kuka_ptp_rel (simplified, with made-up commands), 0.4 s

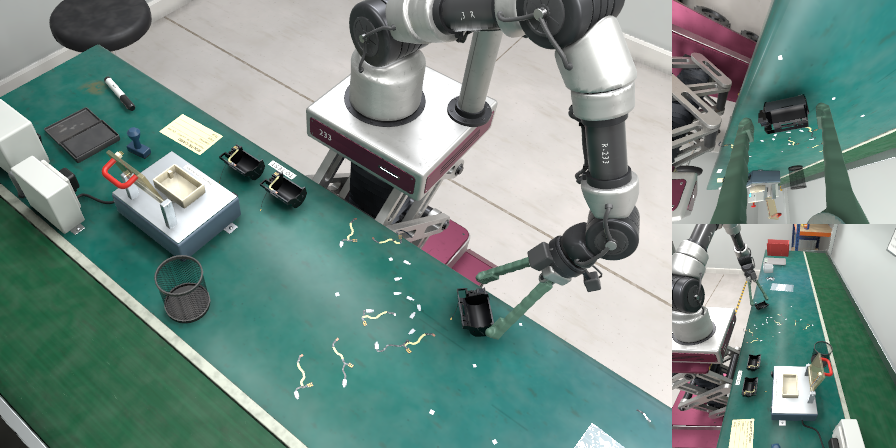R joints -75 51 0 101 -33 54 152, 258 406 48, 34 -41 -85, 77 64 -1, 96. Torso joints 168. Camera 884 546 982, -49 -38 -78, -64 77 2

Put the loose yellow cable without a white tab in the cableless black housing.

PTP_REL {A1 -0.58, A2 -1.63, A3 0.59, A4 -1.08, A5 1.14, A6 2.74, A7 -0.90}
